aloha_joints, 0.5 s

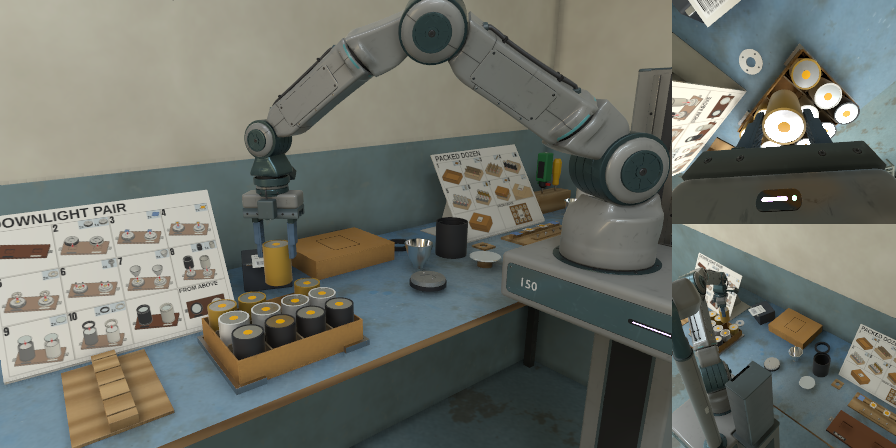R joints 28 49 -26 81 24 56 75, 490 -417 166, 0 1 -100, -71 70 1, 54. Torso joints 589. Base. Camera 862 400 469, -51 -81 -27, -84 54 -3
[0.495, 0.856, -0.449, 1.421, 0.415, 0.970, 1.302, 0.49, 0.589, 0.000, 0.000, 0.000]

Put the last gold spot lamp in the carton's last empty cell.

[0.514, 0.936, -0.416, 1.442, 0.447, 0.869, 1.268, 0.40, 0.589, 0.000, 0.000, 0.000]
